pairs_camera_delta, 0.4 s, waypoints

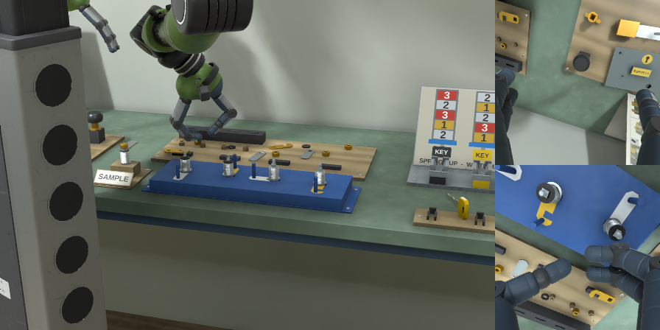R -84 -52 1484, 8 93 37, -96 18 -24, 13, tips 0 -15 127, 12 15 130, -12 15 130. L -363 -252 1629, 16 93 34, -98 11 15, 126, tips 0 75 145, 12 -74 147, -12 -74 147. Base. Camera 552, -1 -94 -35

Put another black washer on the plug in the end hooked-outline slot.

R: position x=+149 y=-21 z=+110 rotation rx=-0.1 ry=+15.5 rz=+8.6 grip=+4 thumb thumb_x=+0 thumb_y=-2 thumb_z=+2 index index_x=+0 index_y=+1 index_z=+1 middle middle_x=+0 middle_y=+1 middle_z=+1 | L: position x=+0 y=+0 z=+1 | base forward=+0 left=+0 turn_left=+0.0
